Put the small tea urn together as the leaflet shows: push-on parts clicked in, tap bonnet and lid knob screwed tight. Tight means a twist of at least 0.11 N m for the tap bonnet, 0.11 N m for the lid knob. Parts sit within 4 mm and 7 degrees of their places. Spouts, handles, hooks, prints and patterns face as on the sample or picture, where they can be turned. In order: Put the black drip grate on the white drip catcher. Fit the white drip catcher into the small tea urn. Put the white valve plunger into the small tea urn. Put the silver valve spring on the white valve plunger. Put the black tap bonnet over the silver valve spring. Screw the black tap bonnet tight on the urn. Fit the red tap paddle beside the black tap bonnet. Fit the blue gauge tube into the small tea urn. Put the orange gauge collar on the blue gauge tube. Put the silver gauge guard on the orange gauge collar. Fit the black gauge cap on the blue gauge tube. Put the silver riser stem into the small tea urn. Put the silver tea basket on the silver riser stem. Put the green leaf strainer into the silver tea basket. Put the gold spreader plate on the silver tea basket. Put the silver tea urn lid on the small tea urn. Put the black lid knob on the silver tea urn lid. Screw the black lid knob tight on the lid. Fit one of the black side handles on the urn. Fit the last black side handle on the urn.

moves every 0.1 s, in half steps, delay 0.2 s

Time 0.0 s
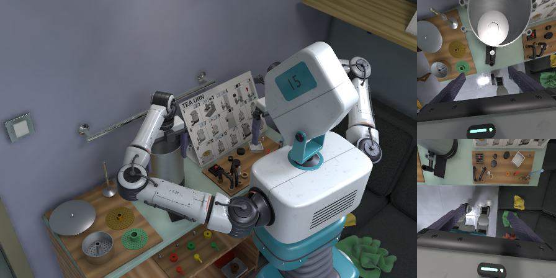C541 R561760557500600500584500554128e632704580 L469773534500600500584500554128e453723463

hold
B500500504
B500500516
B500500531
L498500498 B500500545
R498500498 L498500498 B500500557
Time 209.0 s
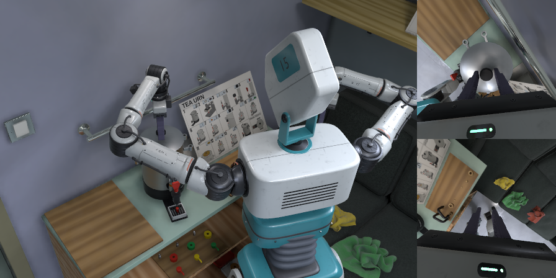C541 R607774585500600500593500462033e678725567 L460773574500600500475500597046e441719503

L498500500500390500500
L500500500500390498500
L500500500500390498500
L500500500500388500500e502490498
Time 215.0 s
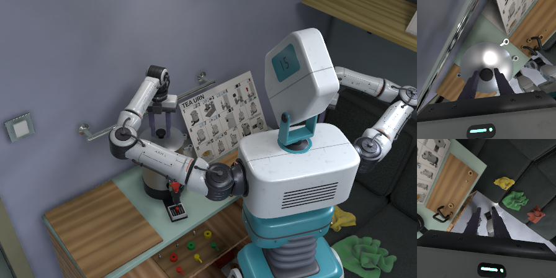C541 R607774585500600500593500462033e678725567 L460774574500600500600500491046e441722503

L500500500500406500500e500492496
L500500500500392500500
L500498502500390500500
L500498502502390498500
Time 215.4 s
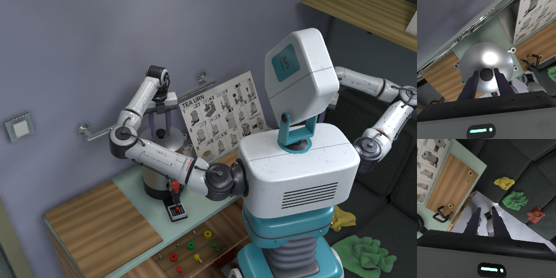C541 R607774585500600500593500462033e678725567 L460774574500600500593500535046e441721503

L500500500502390498500e500492496
L500500498500390500500
L500498500500390500500
L500500500500390500500
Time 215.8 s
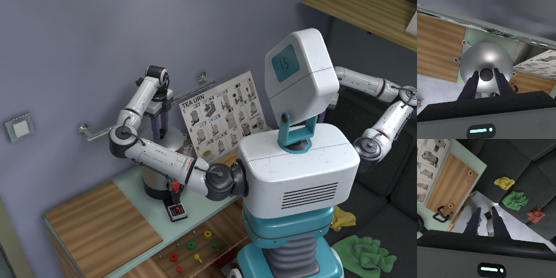C541 R607774585500600500593500462033e678725567 L460774574500600500537500593046e441720503

L500500500500388500500
L500500500500388500500e502490500
L500500500500390498500
L500500500502390498500
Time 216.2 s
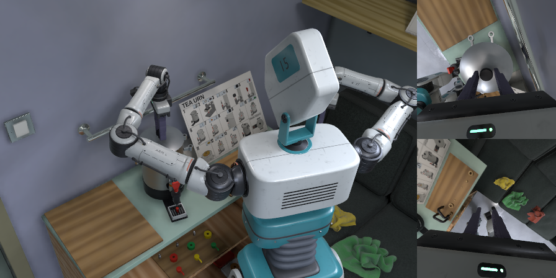C541 R607774585500600500593500462033e678725567 L460774574500600500455500589046e441719503

L500500500500390500500
L500500500500390500500e502490498
L500500500500390500500
L500498500500390500500
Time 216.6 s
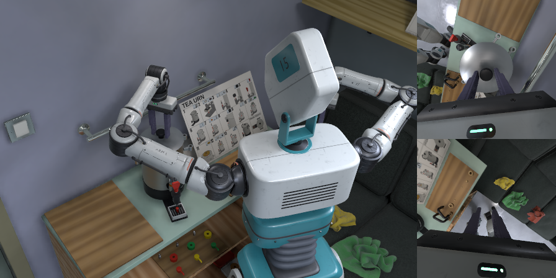C541 R607774585500600500593500462033e678725567 L460774574500600500404500527046e441718503

L500500500500390500500
L500500500500390500500e502490498
L500500500500390500500
L500498500500390500500
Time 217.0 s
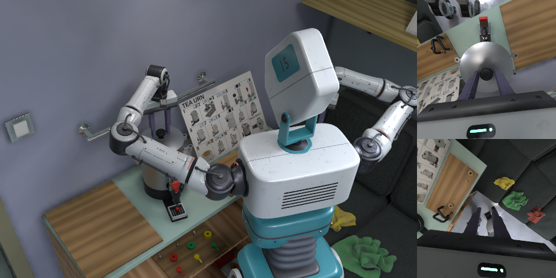C541 R607774585500600500593500462033e678725567 L460774574500600500415500447046e442716502

L500500500500390500500
L500500500500390500500
L500500500500390500500e502488496
L500500500500390500500
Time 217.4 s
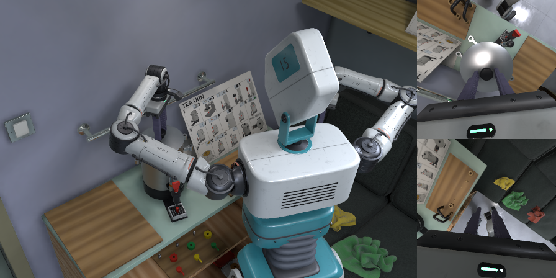C541 R607774585500600500593500462033e678725567 L460774575500600500483500402046e442715502

L500498500500390500500
L500500500500390500500
L500500500500396500500
L500500500500436500500
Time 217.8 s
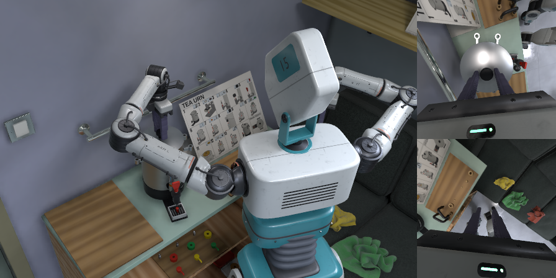C541 R607774585500600500593500462033e678725567 L460774574500600500561500421046e442713502

L500500500500478500500
hold
L500500500500500500479
hold
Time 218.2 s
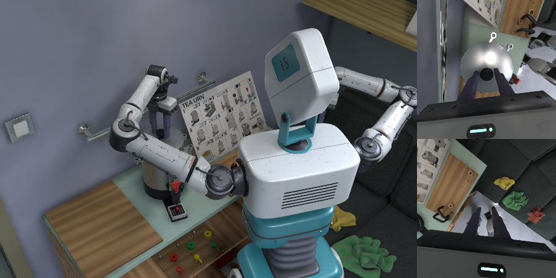C541 R607774585500600500593500462033e678725567 L460774575500600500587500451046e442712502

hold
hold
hold
hold
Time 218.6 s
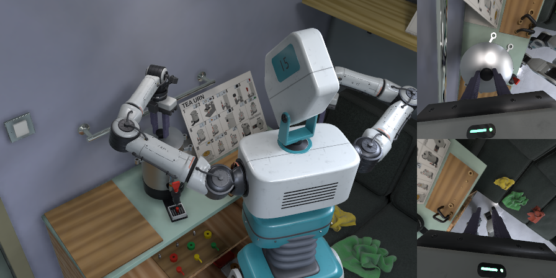C541 R607774585500600500593500462033e678725567 L460774575500600500587500451036e442712502

hold
hold
L500500500500546500500e500496498
L500500500500594500500
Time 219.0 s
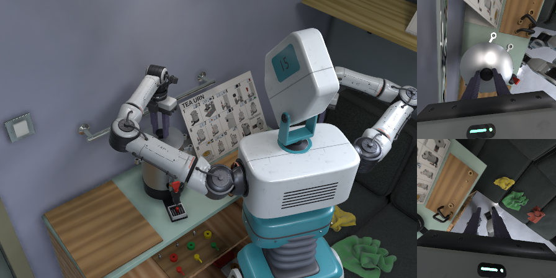C541 R607774585500600500593500462033e678725567 L460774575500600500587500451036e442713502

L500500500500610500500
L500502500500610500500
L500502500500610500500
L500502500500610500500e500504502
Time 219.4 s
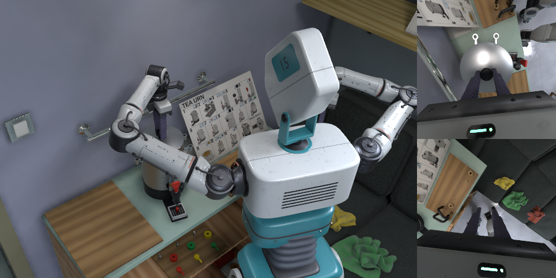C541 R607774585500600500593500462033e678725567 L460774575500600500539500408036e442713502

L500502500500610500500
L500502500500610500500
L500502500500610500500
L500502500500610500500e498504498
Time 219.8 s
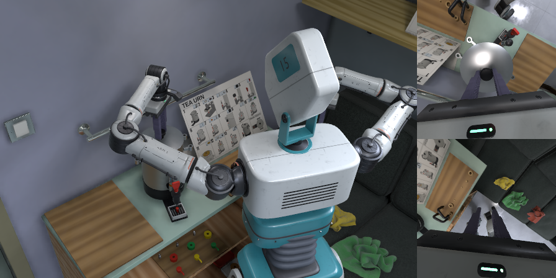C541 R607774585500600500593500462033e678725567 L460774574500600500458500409036e442715502

L500502500500610500500
L500502500500610500500
L500502500500612500500
L500502500500612500500e500504502
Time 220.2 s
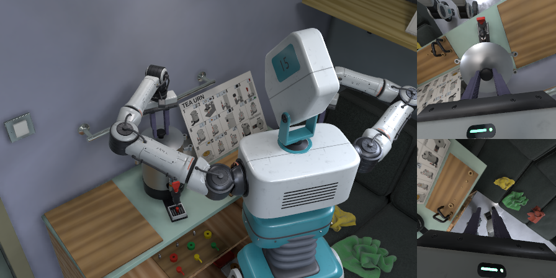C541 R607774585500600500593500462033e678725567 L460774574500600500405500470036e442716502

L500502500500610500500
L500502500500610500500
L500502500500610500500
L500504500500610500500e500502500
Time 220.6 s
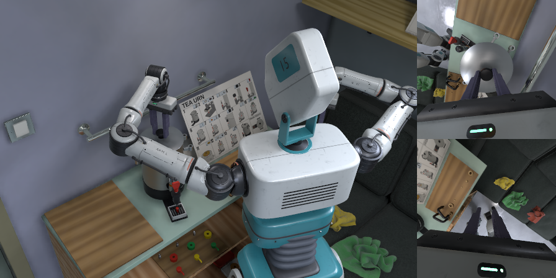C541 R607774585500600500593500462033e678725567 L460774574500600500414500551036e441718502

L502504500500610500500
L502504500500610500500
L500504500502612500500
L500504500502612500500
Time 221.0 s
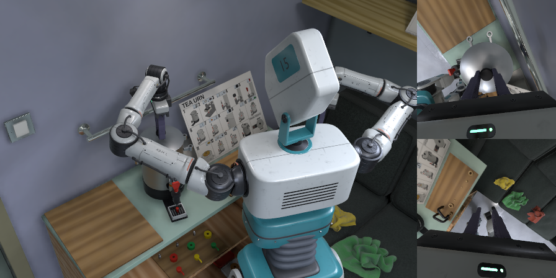C541 R607774585500600500593500462033e678725567 L460774574500600500480500598036e441719503

L500504500500610500500e498502498
L500504500500610500500
L500504500500610500500
L500504500500610500500
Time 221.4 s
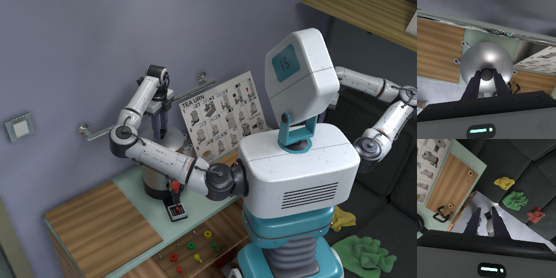C541 R607774585500600500593500462033e678725567 L460774574500600500559500581036e441720503

L500504500500610500500e498502496
L500504500500604500510
L500504500500564500500
L500504500500522500500
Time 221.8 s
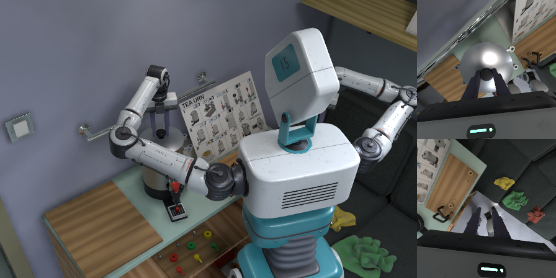C541 R607774585500600500593500462033e678725567 L460774574500600500599500511036e441721503

hold
hold
hold
L500500500500458500500
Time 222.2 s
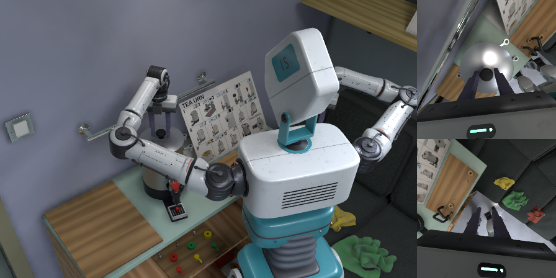C541 R607774585500600500593500462033e678725567 L460774574500600500600500492046e441721503

L500500500500414500500
L500500500500398500500
L500498500500398500500e500492496
L500498500500400500500
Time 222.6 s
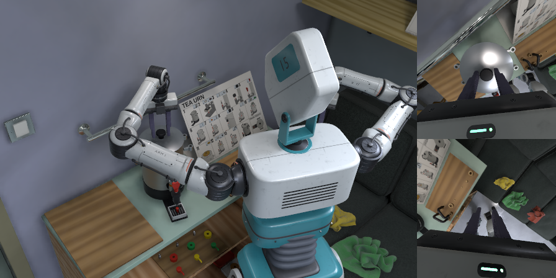C541 R607774585500600500593500462033e678725567 L460774574500600500595500532046e441721503

L500498500502400500500
L500500500502398498500
L500500500500398498500e500492496
L500500500500398498500
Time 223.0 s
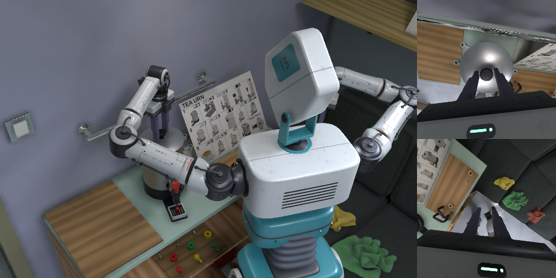C541 R607774585500600500593500462033e678725567 L460774574499600501546500589046e441720503

L500500500500398500500
L500500500500398500500
L500500500500400500500
L500498500500400500500e502490498
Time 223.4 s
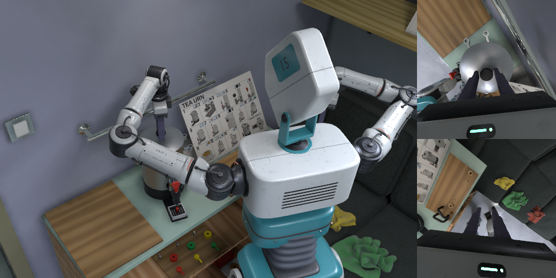C541 R607774585500600500593500462033e678725567 L460774574500600500471500596046e441719502

L500498500500398500500
L500498502500398500500
L500500500500406498500
L500500500500442500500
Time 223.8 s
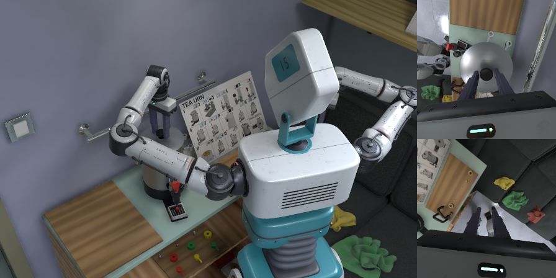C541 R607774585500600500593500462033e678725567 L460774574500600500412500548046e441718502

L500500500500480500500
hold
L500502500500500500479
hold
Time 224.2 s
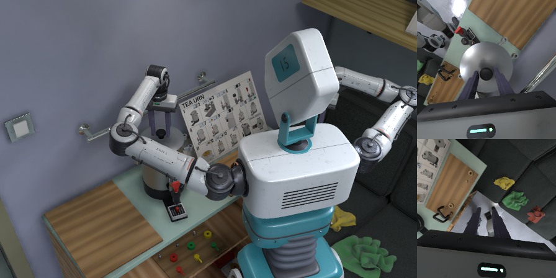C541 R607774585500600500593500462033e678725567 L460774575500600500401500515046e441717503

L500500500
hold
hold
hold
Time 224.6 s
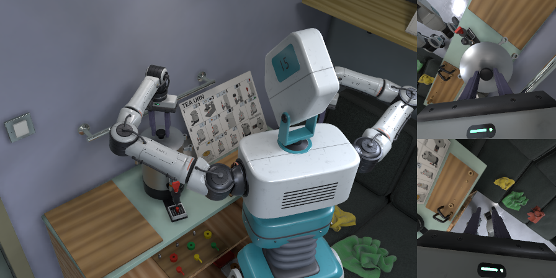C541 R607774585500600500593500462033e678725567 L460774574500600500401500515037e441718503

hold
hold
L500506500500516500500
L500512500500536500500
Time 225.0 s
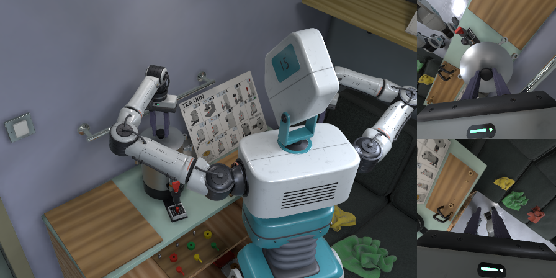C541 R607774585500600500593500462033e678725567 L460774574500600500401500515036e441718503

L500514500500564500500e498502498
L500514500500590500500e498502498
L500514500500602500500
L500514500500604500500
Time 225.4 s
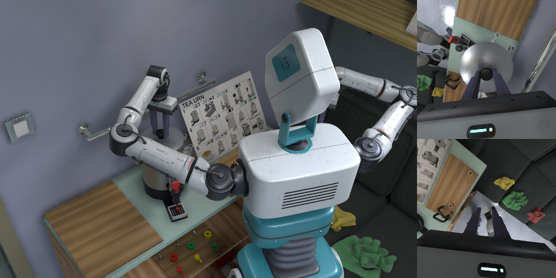C541 R607774585500600500593500462033e678725567 L460774574500600500412500548036e441718503

L500516500500604500500
L500516500500604500500
L500516500500604500500e498506498
L500516500500604502500e498504498
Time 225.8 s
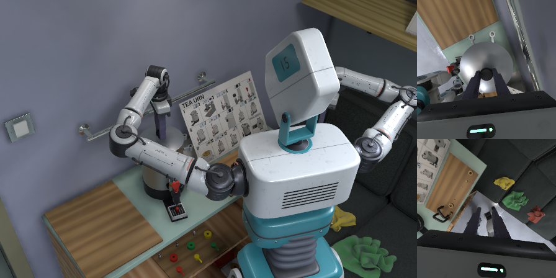C541 R607774585500600500593500462033e678725567 L460774574500600500471500596036e441719503

L500516500500604502500e498506498
L500516502500604500500
L500516502498606500500
L500518502500602500500
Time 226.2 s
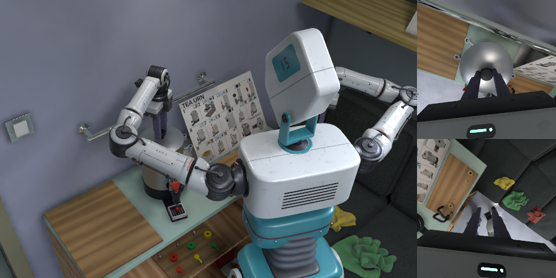C541 R607774585500600500593500462033e678725567 L460774574499600501546500589036e441719503

L500518500500578500500
L500518500498552500500
L498518500498540500500
L500518500498538500500
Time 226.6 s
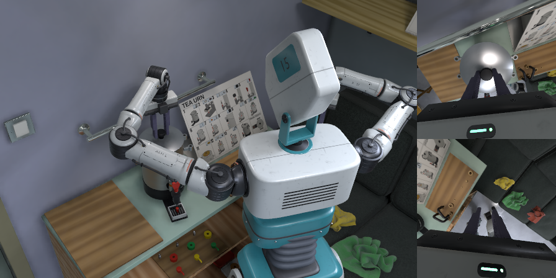C541 R607774585500600500593500462033e678725567 L460774574499600501589500545036e441721503

L498502502500494500500
L498502502
hold
hold
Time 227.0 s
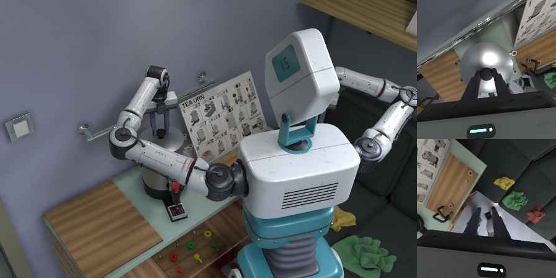C541 R607774585500600500593500462033e678725567 L460774575500600501593500537036e441721503

hold
L500508502500512500500
L500514502500526500500
L500516502500534500500
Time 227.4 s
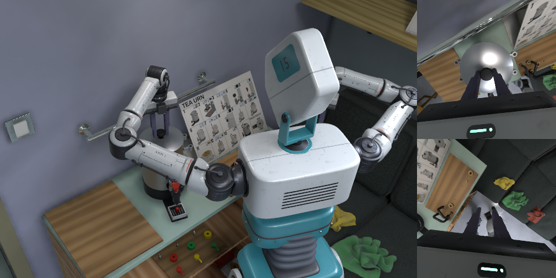C541 R607774585500600500593500462033e678725567 L460774575500600501593500537036e441721503

L498516502500532500500
L498510502500522500500
L500504502500512500511
L500502502
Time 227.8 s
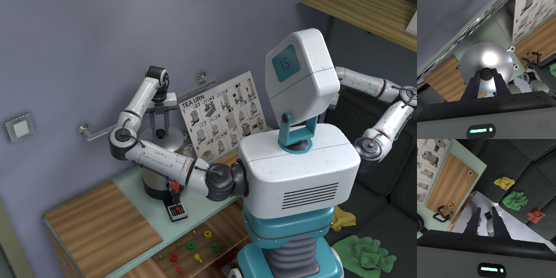C541 R607774585500600500593500462033e678725567 L460774575500600501598500518036e440722503

hold
hold
hold
hold
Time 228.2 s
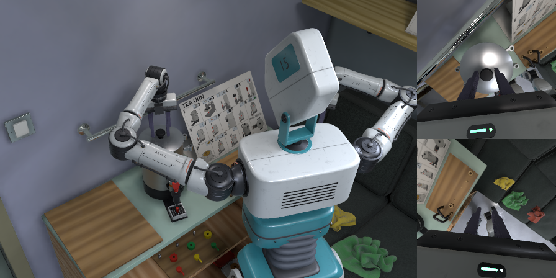C541 R607774585500600500593500462033e678725567 L460774575500600501599500515047e440722503

L502484500
L502464500
L508434503504498500500
L519416508506498501500e513462510
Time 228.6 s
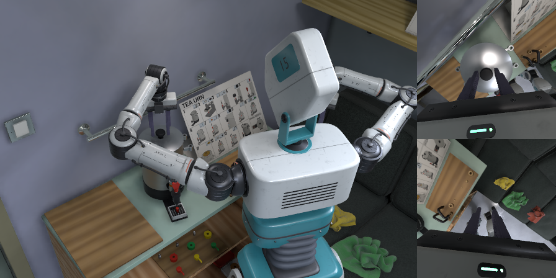C541 R607774585500600500593500462033e678725567 L460772575500600501599500514047e441722503

L548436518510496503500
L575474527512496503483
L591520531510498501500
L595552531508498501500
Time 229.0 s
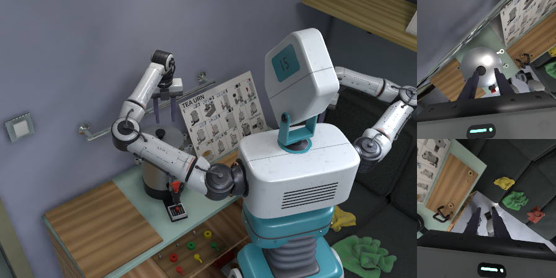C541 R607774585500600500593500462033e678725567 L467758578498600507599501517047e443715505

L596568525508498501500
L598570520510498499500e518510536
L597572511510498499500
L596572503508498501500
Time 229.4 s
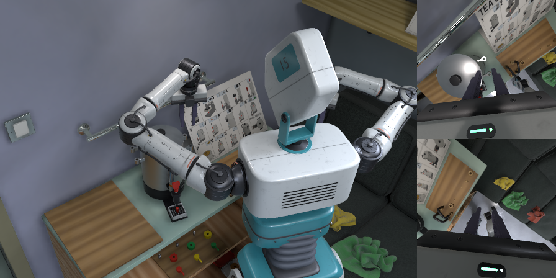C541 R607774585500600500593500462033e678725567 L488769584496599514598501518030e447716514

L595572495508498501500
L594572487508498499500
L593572481508498499500
L589576476508498501500
